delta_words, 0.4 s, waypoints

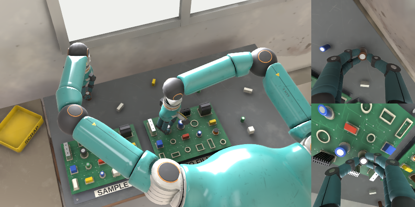R 54 1229 739, -5 100 1, -66 -2 -75, 11, tips 0 -16 144, 12 12 145, -12 13 146. L -263 1247 905, 0 100 0, 45 0 89, 13, tips 0 16 145, 12 -14 147, -12 -13 146. Base. Camera 1289, 0 83 56, 100 -1 0

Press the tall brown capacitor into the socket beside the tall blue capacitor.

R down 7 near 1 tipright 1 close 11t500514494i500490496m500489496 L left 1 up 8 away 2 tipaway 0 close 13t500480491i500515494m500513494
